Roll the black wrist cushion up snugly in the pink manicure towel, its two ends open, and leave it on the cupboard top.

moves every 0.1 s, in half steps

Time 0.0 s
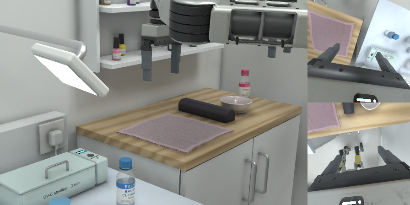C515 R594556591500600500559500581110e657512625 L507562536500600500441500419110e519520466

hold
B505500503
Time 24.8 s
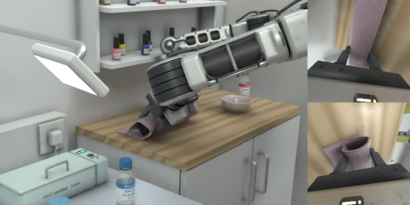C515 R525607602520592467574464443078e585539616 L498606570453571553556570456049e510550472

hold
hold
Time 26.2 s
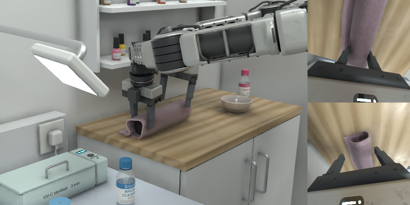C515 R518600608486599493579507439090e595532626 L494607573505599513579504439048e512540495

R482508513504500504496 L495498506484500479524
R489502509503500503500 L488480510499500499500
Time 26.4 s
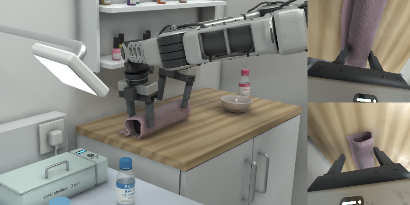C515 R516600609484599495579509439086e594533626 L494606574511599509579497438070e515540502

R493494504503500506500 L476464516513500518528
R489486509509500511500 L468458519521498528500
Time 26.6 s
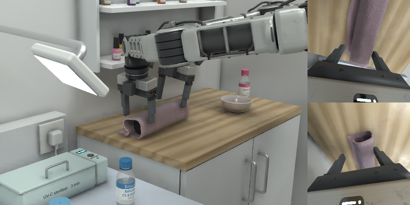C515 R515599610482598496578512439086e595533626 L491601575502599515579508439084e513538500

R482484513515500517492 L467462524522498529494
R477484519518500522500 L470474524522500526500
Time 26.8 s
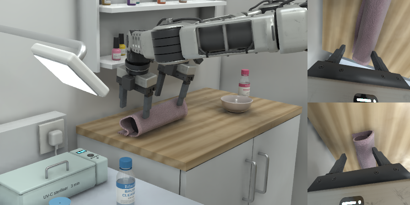C515 R513598611475597502577522440078e596532627 L487598578492597524577521440078e511536497

R475484521518500525490 L471482522521500525490
R475488521518500525500 L474488519519500526500
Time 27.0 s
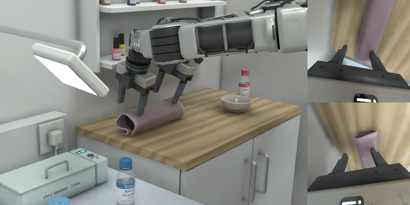C515 R510596614465593509575533442068e597531628 L484596580483594531575533442068e510535494

R478492518519500523488 L478492518519500526488
R481498515519500523500 L481498515519500523500
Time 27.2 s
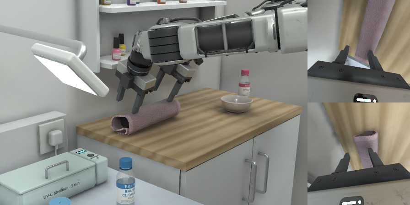C515 R508595616457589516571544445056e598531628 L482595582474589537571544445056e509535492

R485500510516500521500 L485502510516500518500
R492502506 L492502506507500510500
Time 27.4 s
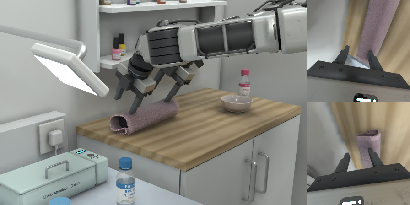C515 R506595616451585520568551448056e599532629 L481595583469585542568551448056e509536490

R497502503
hold
hold
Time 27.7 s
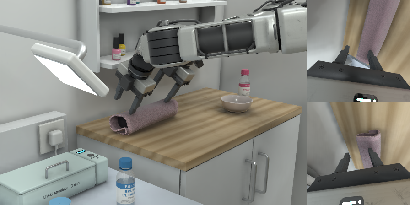C515 R506595616451585520568551447056e599532629 L480595583468585542568551448056e509536490

hold
R517486491496500499505e513482510 L512486487498502496506
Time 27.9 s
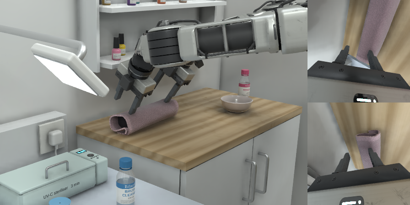C515 R507595616452585520568551447056e599532629 L481595583469585542568551447056e509536490

R536470482491498495515e527474518 L529470469498502490515
R557456474487496493500 L541456451497502486500
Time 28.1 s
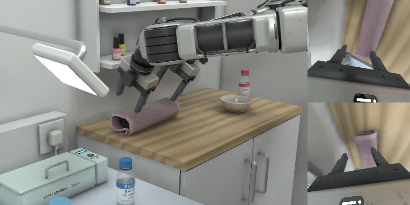C515 R512591614453587516570547446071e602529631 L485591579473587541570547446071e508535486

R571452471486496492509 L546454436495502482510
R581456472484498491500 L547454429495504482500
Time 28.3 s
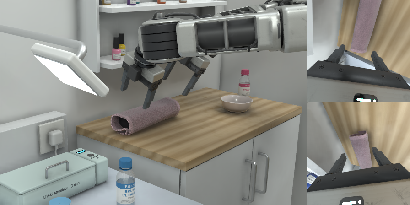C515 R520586611456589510572542444080e608526634 L490586571479589540572542445081e506532479

R584458472483498489510 L547458426495504482509
R586460473483496489500 L547460424494502480500
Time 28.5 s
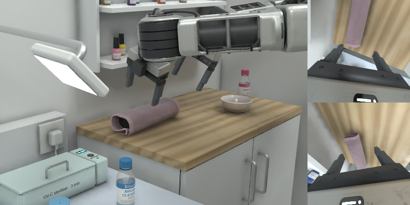C515 R529581608459591504573536442090e615524636 L495581563485591539574536443090e505530472

R584462475483496489505 L544464424494502480505
R570470481486498492500 L535472437495504485500
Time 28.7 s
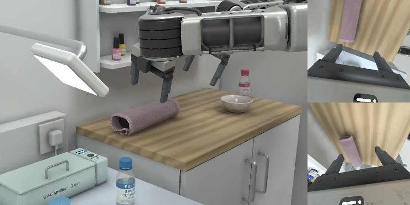C515 R538577605462592498575530441095e622523638 L499577555492592537576530442095e505528464

R551480487490498493500 L524480454497504489500
R525490494 L513490477497502494500
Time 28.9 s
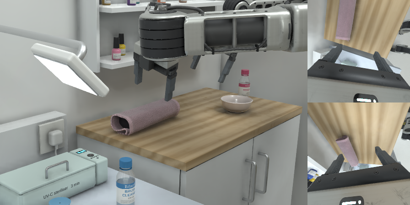C515 R543575604464593495576527441095e627522639 L502575551495593537576527441095e505527459

R508498497 L504498493497500497500
hold
